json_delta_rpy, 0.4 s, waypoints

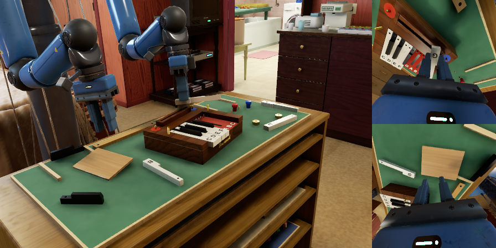R 469 -224 116, 15 3 -99, -93 -33 -15, 27. L 519 48 124, 15 -5 -99, -49 86 -12, 20. Base. Camera 1075 -720 423, -54 75 -38, 82 57 -5

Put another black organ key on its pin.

{"right": {"position": {"x": -114.2, "y": -32.3, "z": -20.7}, "rotation": {"roll": 1.1, "pitch": 4.6, "yaw": -28.8}}, "left": {"position": {"x": 31.8, "y": -7.0, "z": 0.9}, "rotation": {"roll": 6.7, "pitch": -0.1, "yaw": -42.5}, "grip": 0.00}}
